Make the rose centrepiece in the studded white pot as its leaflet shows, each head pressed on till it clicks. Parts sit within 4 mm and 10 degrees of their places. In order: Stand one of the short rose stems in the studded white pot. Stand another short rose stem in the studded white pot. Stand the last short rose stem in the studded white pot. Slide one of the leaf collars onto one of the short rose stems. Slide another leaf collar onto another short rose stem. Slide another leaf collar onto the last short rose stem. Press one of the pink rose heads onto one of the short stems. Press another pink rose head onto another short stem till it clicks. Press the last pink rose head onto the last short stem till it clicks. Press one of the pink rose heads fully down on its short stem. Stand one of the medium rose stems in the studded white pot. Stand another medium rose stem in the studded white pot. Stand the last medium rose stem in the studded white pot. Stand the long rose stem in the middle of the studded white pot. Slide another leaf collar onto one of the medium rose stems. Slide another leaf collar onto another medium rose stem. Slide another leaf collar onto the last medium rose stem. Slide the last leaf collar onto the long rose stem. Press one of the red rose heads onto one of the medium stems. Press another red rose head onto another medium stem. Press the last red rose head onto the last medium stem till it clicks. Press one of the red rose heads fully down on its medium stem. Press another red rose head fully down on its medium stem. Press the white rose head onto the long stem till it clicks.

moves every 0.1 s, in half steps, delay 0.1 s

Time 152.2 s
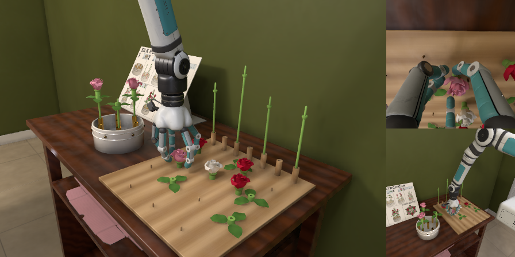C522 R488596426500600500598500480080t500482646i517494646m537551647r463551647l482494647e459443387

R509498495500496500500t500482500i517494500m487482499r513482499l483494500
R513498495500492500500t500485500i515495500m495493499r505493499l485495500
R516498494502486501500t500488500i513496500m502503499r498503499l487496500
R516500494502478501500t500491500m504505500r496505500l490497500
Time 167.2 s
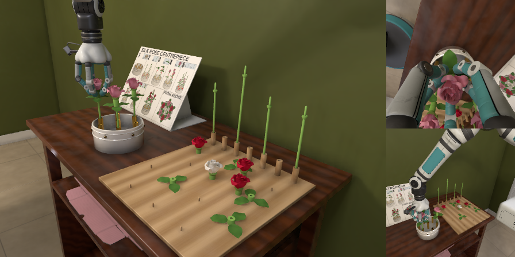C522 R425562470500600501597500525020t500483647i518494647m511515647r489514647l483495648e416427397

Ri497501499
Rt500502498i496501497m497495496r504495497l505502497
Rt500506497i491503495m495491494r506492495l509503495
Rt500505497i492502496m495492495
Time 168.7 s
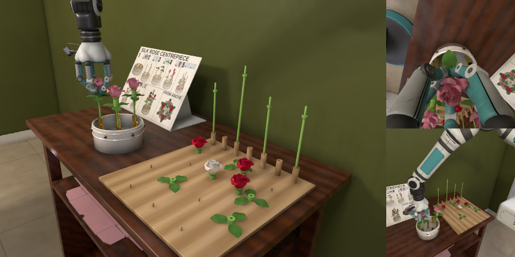C522 R425562470504600498597496524012t500487646i513495646m509511646r492511646l488496646e415428398

hold
R500496496
R500498496t500502499i496502498m497496497r503495497l505502497
R503502495500498500500i498502498m498497498r502496497l503501498
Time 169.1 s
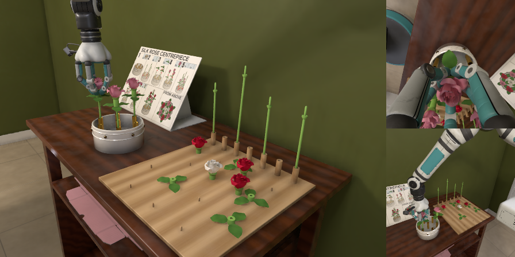C522 R426562470504600498597497524012t500487646i513495646m509511646r492511646l488496646e415428398

R503504495t500501500i498502499r502497498
hold
Ri499501500m499498499l502501499
Rt500501499r502498498
Rr501498499
Rt500501500i499500500m500499500r501499500l501500500
Rt500500501i499500500m500499500r500499500l501500500
Rt500499500i501500500m500501500r500500499l499500500
Rm500501500
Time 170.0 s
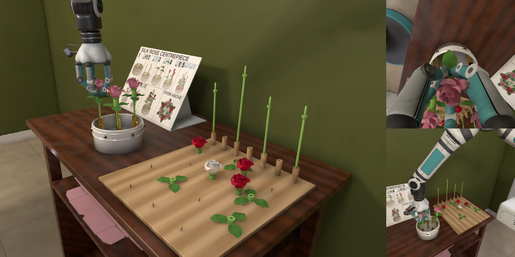C522 R426563469504600498597497525014t500485646i514495646m509512647r491512646l486495647e416428398

Rt500499500i501500500m501501500r499501500
Rt500498500i502499500m501501500r499501500l498499500
Rr499502500
Rt500498500
Rl499500500
Rm500501500l499500500
Rl499500500
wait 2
R499496497t500496500i504499500m503503500r498503500l496499500
Rt500493500i507498500m505506500r496506500l493498500
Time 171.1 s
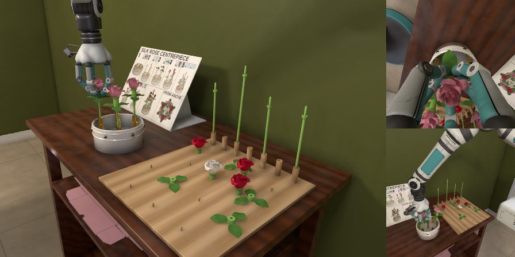C522 R426563469504600498597497525019t500482646i517495646m510514647r490514646l483494646e416428398

R502496496502500501500t500490500i510497500m506508500r494508500l490497500
R502496496503500504500t500489500i511496500m507509500r493510500l489496500
R501494498504500506500t500489500i511496500m507510500r493510500l489496500
Rt500489500i511496500m507510500r493510500l489496500
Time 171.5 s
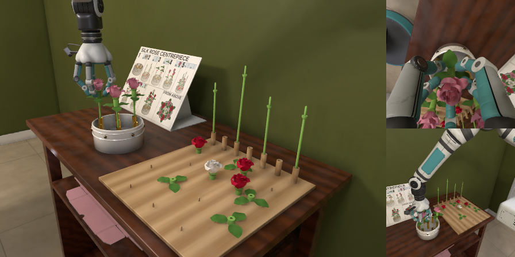C522 R426562469502600499597499525045t500469646i529491646m518524646r482525646l471490646e416427397

R501494498501500503500t500490500i510497500m506509500r494509500l490497500
R501492498
R501486498
R499480497
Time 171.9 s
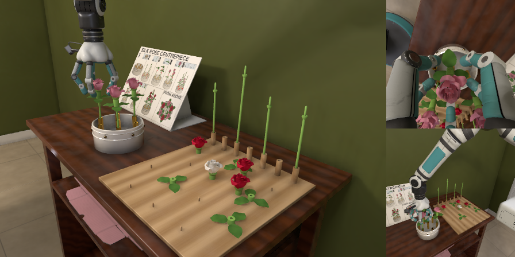C522 R426561469500600500597500525065t500459646i538488646m523532646r477533646l462488646e417427397

R499470497
R499462497
R500458496
R500458496
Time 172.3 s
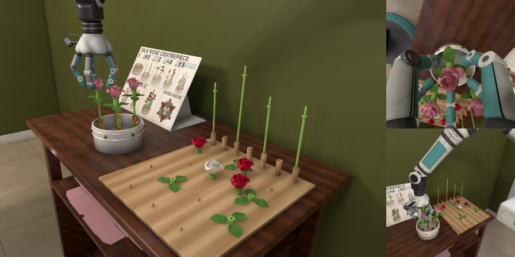C522 R426554469500600500597500525066t500459646i539487646m524533646r476533646l461487646e416422394

R499466497
R499474497
hold
R501494498
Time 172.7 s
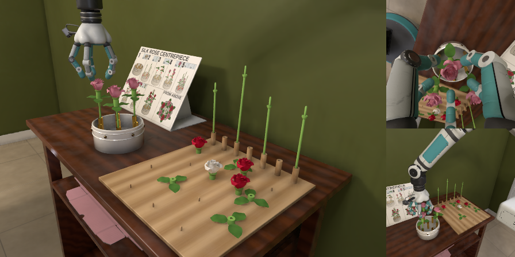C522 R426548469500600500597500525066t500459646i539487646m524533646r476533646l461487646e416419392

hold
hold
Ri501500501r500500501l499500501
Rt500493503i512496503m504506503r496505503l488496503
Rt500477505i534489503m514518505r486518505l466489503
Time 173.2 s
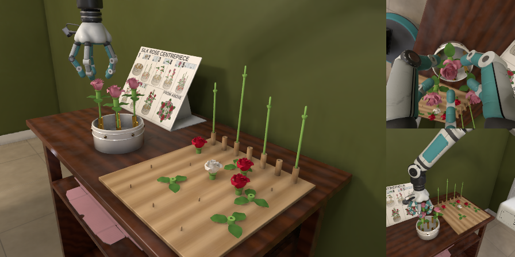C522 R426548469500600500597500525067t500459646i540487647m524533646r476534647l460487647e416419392

Rt500462502i553483495m520527502r480527502l447483495
Rt500463498i554482486m524532497r476533497l446483485
Rt500474496i541487481m517524496l459487481
hold
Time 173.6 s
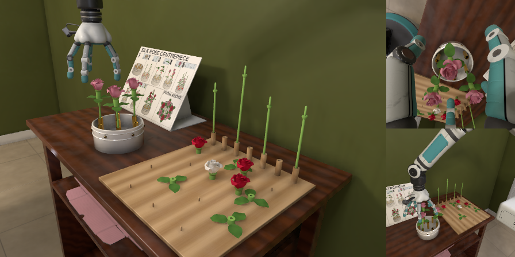C522 R426548469500600500597500525145t500418649i597469642m547564649r453565649l405469642e416419392

Rt500495498i510497491l488496491
Rm501501499
R502496496t500504500i503499497m499499500r501499500
R511490496t500508500m497496500r503496500
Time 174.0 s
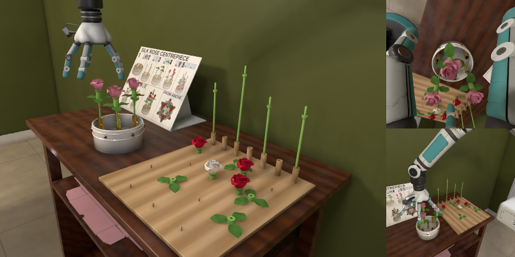C522 R426548469500600500597500525158t500410647i609465633m553573647r448572647l389464631e416419392

R521482497500502500500t500511500m495493500r505493500
R537478495500506500500t500510500m494492500r506492500
R552480493500506500500t500508500m494492500r506491500
R565482493502508501500t500506500m494492500r506491500
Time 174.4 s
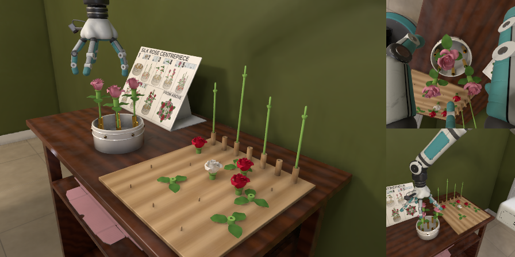C522 R432545469500600499597500523141t500423647i610464632m547564647r454564647l389464631e418418391

R574482493502508501500t500504499m494492499r506491499
R581482492500510500500t500504499m494492499r507491499
R586486492499510497500t500506500m494492500r507491500
R589488493501510498500t500507500m494492500r507491500
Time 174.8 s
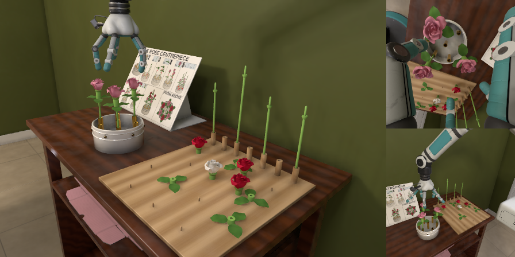C522 R452541468500600500599500515117t500431646i610464632m539553646r463551646l389464631e428418389

R590488491500510500500t500508500m494491500r507491500
R590490491500510500500t500508500m493490500r507491500
R588490491500510500500t500508500m493490500r507491500
R587490492501510498500t500508500m493490500r507490500
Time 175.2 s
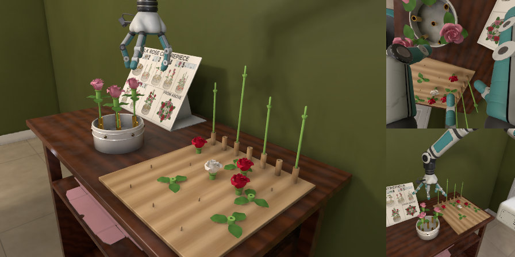C522 R470540467500600500600500508095t500440647i610464631m532544647r470542646l389464631e435420388

R589492493501510498500t500508500m493491500r507490500
R590492491501510498500t500509500m493491500r507491500
R590494491500510500500t500510500m493490500r506491500
R590496491500510500500t500511500m493490500r506491500
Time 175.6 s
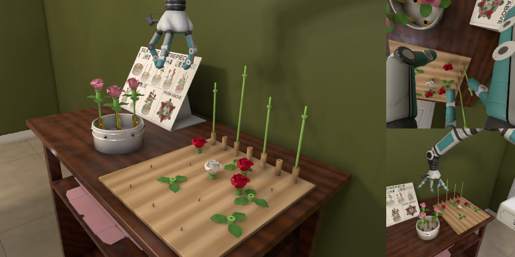C522 R490538466500600500600500501070t500450647i611464631m524533647r478531646l389464631e444426388

R588502491501510498500t500511500m493490500r507490500
R583506493501510498500t500511500m493491500r506492500
R574512493500508500500t500511500m497495500r503496500
R561516493500506500500t500511500m497496500r502497500
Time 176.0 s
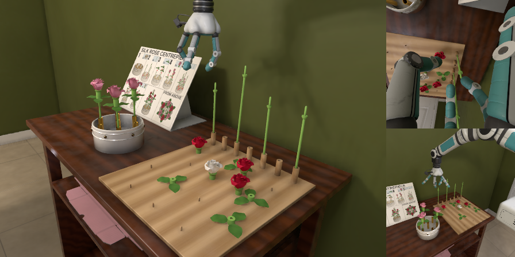C522 R509539465500600500600500493043t500464647i611464631m516522647r485521647l389464631e454436388

R549520494501506498500t500511500r501499500
R533520496t500507497i501499499m495493497r505493497l500500499
R518520495501502498500t500501500i502499498m500499500r500499500l499499498
R506512496t500500501m500500499r499500500
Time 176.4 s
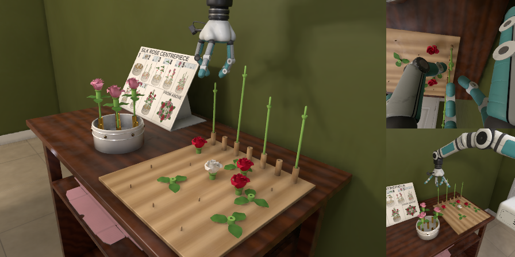C522 R519544464500600500599500490028t500476645i611464631m512517646r488517646l390465632e459446388

Rt500510497i500501500m496495497r504495497l498499498
Rt500500501i501500499m501502500r499502500l496499496
R499496497t500499501i502499498r499502501l498499498
R499498497t500498502i503499497m501502502r499502502l496499496
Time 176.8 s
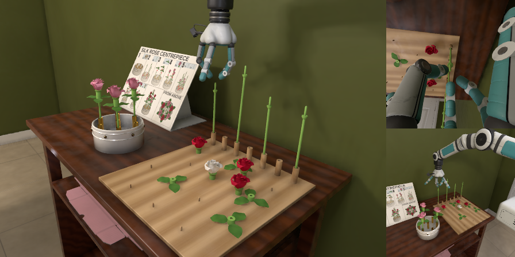C522 R519546464501600500599499489025t500479646i610465632m512516645r488516645l391465633e460448388

R499510497502500501500t500504500m499498501r501498501
R498524495t500505500r502497501
R500534496t500505500m497496500r503496500
R499536497t500505500m497496500r503496500
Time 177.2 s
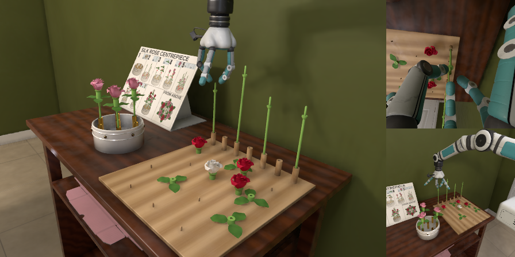C522 R519549464500600500599500489023t500481647i613464629m512516646r488516647l391465633e460449388

R499532497t500505500m497496500r503495500
R499524497t500505500m497496500r503496500
R499512497t500505500m497496500r504496500
Rt500505500m497496500r504495500
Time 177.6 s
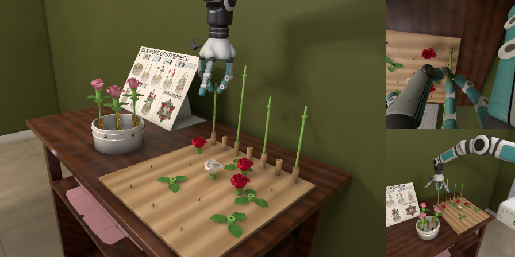C522 R519556464500600500599500489011t500487647i613464629m508511647r492511647l391465633e461454389

Rt500503498i499500501m498498498r502497498
R498500495t500506496i495501504m497495496r503495496l499499499
R498502495499500502500t500507495i494502505m496495496r504495495l503501502
Ri494502505l505502504
